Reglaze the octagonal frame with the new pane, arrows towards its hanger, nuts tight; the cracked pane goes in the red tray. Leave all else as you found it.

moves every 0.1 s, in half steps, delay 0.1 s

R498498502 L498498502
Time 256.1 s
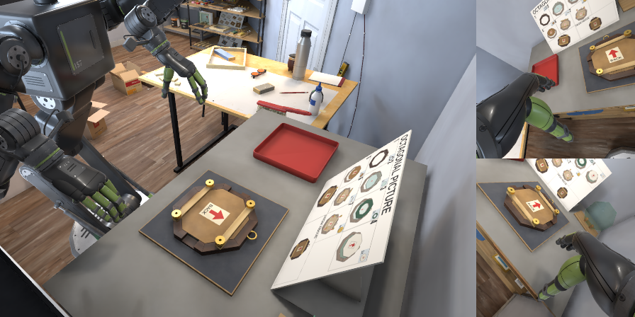C540 R423626356499600500598501478096t515488623i521606624m504606625r487607622l472604602e346626374 L461598438500600499402500522096t515512623i521394624m504394625r487393622l472396602e451539519

hold
Li501500500r500511501l500502501
Li502500500m501500500r500542494l502524507
Li502500500m502500500r502563467l506554496
Lr503551448l507561468
Ll505539455
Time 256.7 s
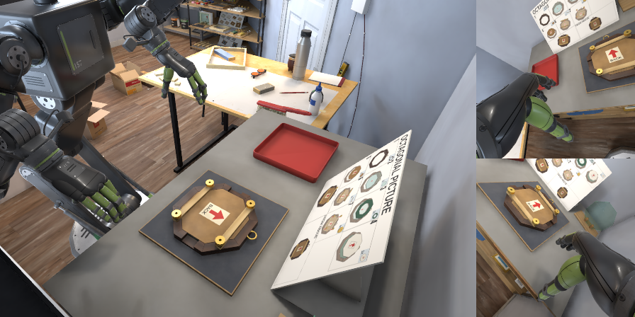C540 R423626356499600500598501478096t515488623i521606624m504606625r487607622l472604602e346626374 L461598438500600499402500522096t515512623i523395624m505394625r488437613l474423609e451539519

Ll501512464
Ll500500486
Lr500499495l501500495
Ll501499497
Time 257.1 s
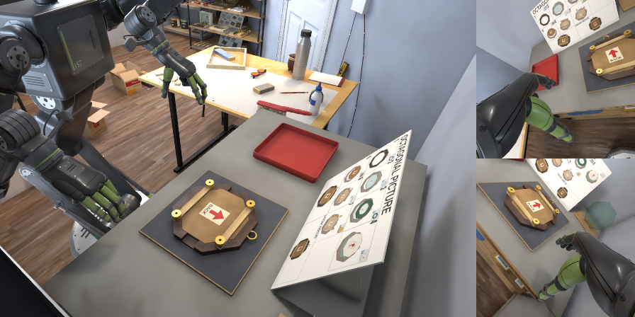C540 R423626356499600500598501478096t515488623i521606624m504606625r487607622l472604602e346626374 L461598438500600499402500522096t515512623i523394624m506394625r490461571l478462563e451539519

Ri501500500r500489501l500498501 Lr500500498l501500498
Ri502500500m501500500r500458494l502476507 Lr500500499l500499499
Ri502500500m502500500r502437467l506446496 Ll500499499
Rm502500500r503449447l507439468
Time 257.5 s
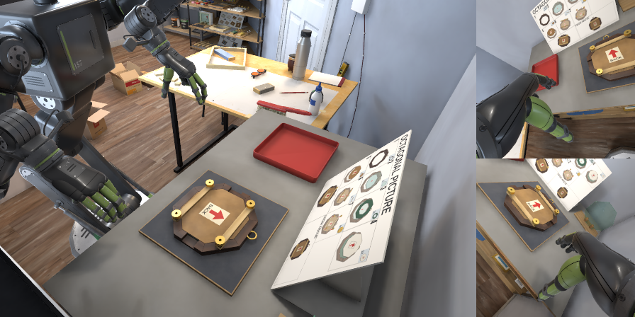C540 R423626356499600500598501478096t515488623i522605624m504606625r487590622l472598605e346626374 L461598438500600499402500522096t515512623i523394624m506394625r490460567l479462560e451539519

Rr502477457l505461455
Rl501488464
Rr500500496l500500486
Rr500500498l501500497
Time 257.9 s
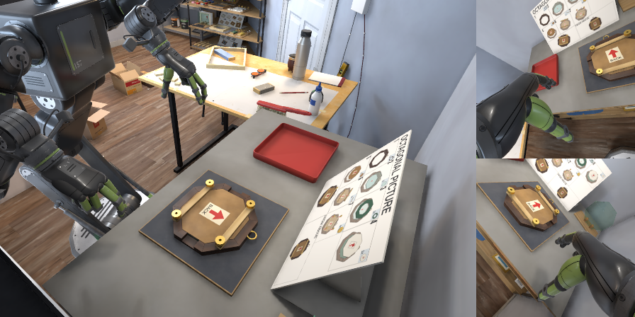C540 R423626356499600500598501478096t515488623i523606624m506606625r490540571l479538566e346626374 L461598438500600499402500522096t515512623i523394624m506394625r490460566l479461559e451539519

Rr500500498l501500498 B503502496
Rr500500498 B510505485
R502496504r500500498 B521510470
Rr500500498l500501499 B531515456
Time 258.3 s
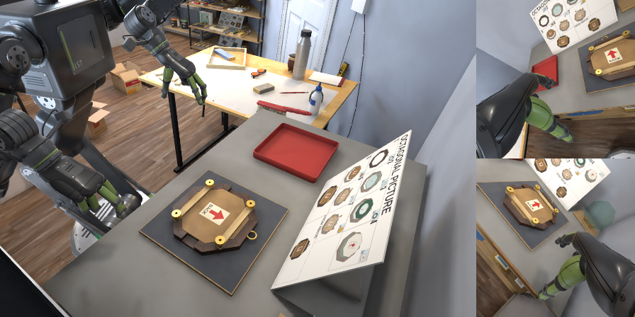C540 R422626355499600500597501476096t515488623i523606624m506606625r490540569l479538561e346626375 L462598436500600499403501524096t515512623i523394624m506394625r490460566l479461559e454539518

B540519444
Rr500500498l500501499 B547522434
Rr500501499 B551523429
B552524427
